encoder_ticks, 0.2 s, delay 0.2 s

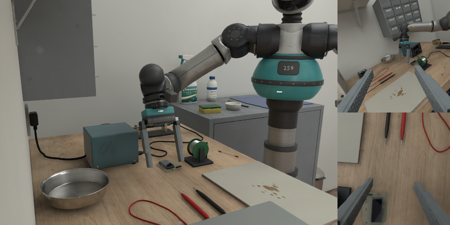R joints 27 51 -17 94 -113 87 -30, 452 -296 46, 26 27 -93, 72 -70 0, 80. L joints 1 52 0 113 131 -59 96, 369 128 213, 26 -96 -7, -94 -24 -23, 80. Torso joints 293. Camera 1147 -46 342, -92 -32 -22, -33 94 0
2358,2625,1857,3118,758,3039,1705,80,2059,2640,2047,3331,3534,1378,3144,80,293

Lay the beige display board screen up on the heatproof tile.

2307,2660,1866,3180,758,3068,1725,80,2059,2640,2047,3330,3533,1377,3143,80,294
